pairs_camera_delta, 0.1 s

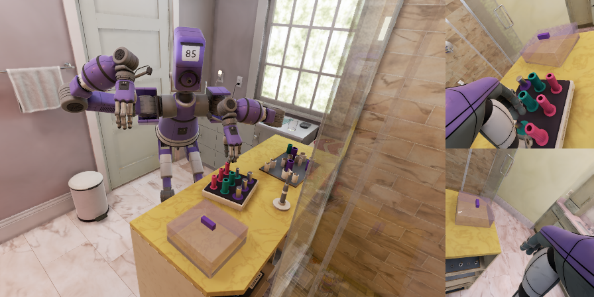R -341 -108 856, -9 88 47, 17 47 -86, 96, tips 15 -12 123, 21 106 124, 4 106 125, -13 107 122. L 27 39 1010, -8 88 47, -38 -46 80, 34, tips 15 -22 124, 24 -71 125, 7 -71 125, -10 -40 66. Base. Camera 621, 8 -88 -47

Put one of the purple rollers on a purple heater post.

R: position x=+0 y=+0 z=+0 | L: position x=+32 y=-29 z=-4 rotation rx=+0.3 ry=-3.1 rz=-1.6 grip=+8 thumb thumb_x=+0 thumb_y=+5 thumb_z=+0 index index_x=+0 index_y=-4 index_z=+0 middle middle_x=+0 middle_y=-4 middle_z=+0 ring ring_x=+0 ring_y=+0 ring_z=-1 | base forward=+0 left=+0 turn_left=+0.0
